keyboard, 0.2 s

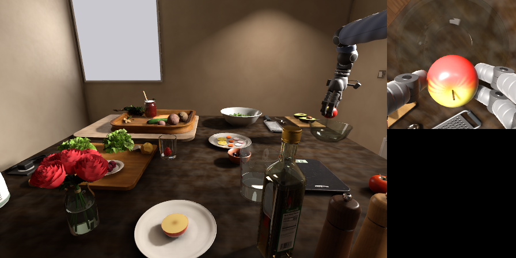R 705 242 1015, -3 99 10, -76 5 -65, 55, tips 0 -40 176, 15 38 178, -15 38 178. Camera 1334, 0 31 95, 100 1 0

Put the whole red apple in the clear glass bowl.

> d8 f4 w3 x15
